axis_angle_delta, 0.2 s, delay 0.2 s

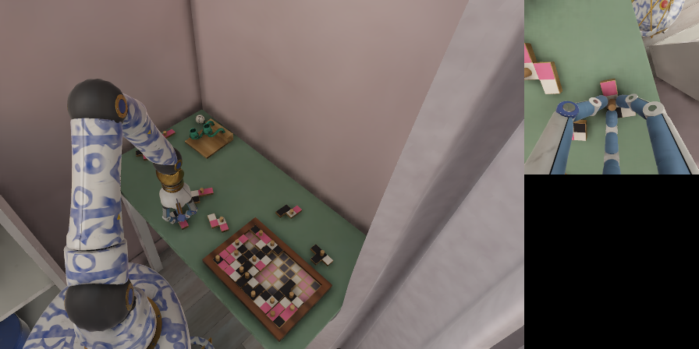R 445 -75 786, 0 0 -100, 25 97 0, 16, tips 0 -15 147, 14 8 147, -14 8 147. Base. Camera -230 -248 1784, 64 -7 -77, -7 -100 3

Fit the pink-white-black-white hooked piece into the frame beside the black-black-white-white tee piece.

position: 0.0 0.0 0.0; gripper: 0.0; thumb: 0.0 0.7 -0.2; index: -0.9 -0.4 -0.2; middle: 0.9 -0.5 -0.2
base: 0.0 0.0 0.0
